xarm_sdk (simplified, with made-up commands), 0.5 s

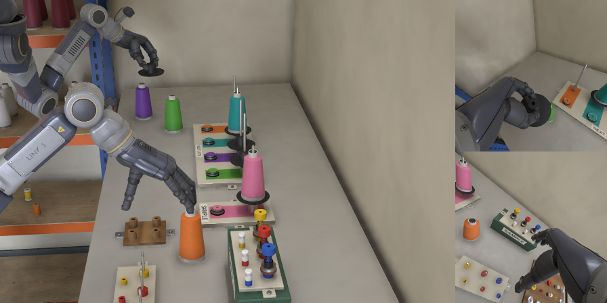R 478 -405 1087, 0 0 -100, 100 -1 0, 96, tips 15 -12 123, 21 106 124, 4 106 125, -13 107 122, -28 104 102. L 433 553 1063, 41 -24 -88, -50 -87 0, 25, tips 15 -27 124, 24 -68 125, 6 -68 125, -10 -42 56, -22 -42 51. Base. Camera 530 -1515 1693, 6 91 -41, 100 -8 -1
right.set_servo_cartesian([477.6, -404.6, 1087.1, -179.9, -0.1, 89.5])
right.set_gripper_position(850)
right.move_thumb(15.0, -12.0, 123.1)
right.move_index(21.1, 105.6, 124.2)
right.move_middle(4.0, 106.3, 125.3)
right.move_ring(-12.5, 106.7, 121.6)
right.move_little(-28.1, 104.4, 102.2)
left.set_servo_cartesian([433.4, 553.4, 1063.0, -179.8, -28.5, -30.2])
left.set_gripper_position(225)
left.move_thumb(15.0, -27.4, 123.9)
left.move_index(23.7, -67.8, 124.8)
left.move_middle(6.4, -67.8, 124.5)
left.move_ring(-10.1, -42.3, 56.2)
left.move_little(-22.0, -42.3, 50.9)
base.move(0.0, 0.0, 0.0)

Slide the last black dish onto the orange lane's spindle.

right.set_servo_cartesian([477.9, -404.8, 1086.9, -179.9, -0.2, 89.5])
right.move_thumb(14.9, -12.0, 123.1)
left.set_servo_cartesian([533.2, 537.1, 1087.6, -179.8, -27.9, -30.3])
left.set_gripper_position(96)
left.move_thumb(16.5, -45.9, 118.1)
left.move_index(22.4, -58.0, 122.1)
left.move_middle(6.1, -57.8, 120.9)
left.move_ring(-10.5, -41.8, 56.8)
left.move_little(-21.4, -41.4, 51.6)
base.move(-0.1, 0.0, 0.0)
